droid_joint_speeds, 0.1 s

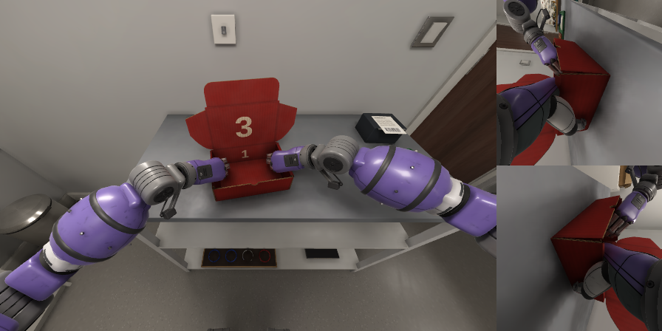R joints 81 50 -68 106 60 -36 -64, 574 -109 22, 75 -1 -66, -12 98 -15, 3, tips 14 40 123, 20 58 124, 3 58 125, -12 57 121. L joints 49 42 -35 122 33 -51 -44, 528 111 28, 73 13 -68, -19 98 -1, 13, tips 15 -36 123, 21 -66 125, 4 -63 125, -12 -61 121. Torso joints 385. Base. Head 0 48. Camera 177 0 443, 67 0 -74, 0 -100 0

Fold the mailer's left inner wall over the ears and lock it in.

[0.01, -0.01, 0.00, -0.01, 0.01, 0.00, -0.01, 1.00, 0.000, 0.000, 0.000, 0.000, 0.000, 0.000, 0.000, 0.000, 0.000, 0.000, 0.000, 0.000, -0.03, -0.02, -0.01, -0.04, -0.06, 0.05, -0.01, 1.00, -0.011, 0.007, 0.000, 0.000, 0.000, 0.000, 0.000, 0.000, 0.000, 0.000, 0.000, 0.000, -0.001, 0.000, 0.000, 0.00, 0.00, 0.00]
